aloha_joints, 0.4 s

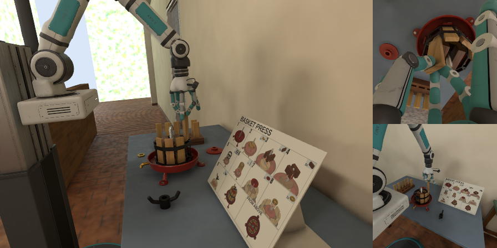R joints 3 23 116 0 41 -148, 533 -20 273, 1 0 -100, -82 57 0, 9, tips 0 -13 146, 95 -31 143, 7 10 146, -7 10 146, -89 -29 145. Torso joints 785. Base. Camera 355 -943 470, 19 95 -26, 97 -21 -7
[0.047, 0.400, 2.020, 0.007, 0.713, -2.582, 0.06, 0.000, -0.013, 0.146, 0.095, -0.031, 0.143, 0.007, 0.010, 0.146, -0.007, 0.010, 0.146, -0.089, -0.029, 0.145, 0.785, 0.000, 0.000, 0.000]

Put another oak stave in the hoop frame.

[0.047, 0.482, 2.029, 0.007, 0.616, -2.595, 0.00, 0.000, -0.002, 0.139, 0.100, -0.033, 0.140, 0.003, 0.002, 0.141, -0.005, -0.001, 0.141, -0.089, -0.029, 0.145, 0.785, 0.000, 0.000, 0.000]
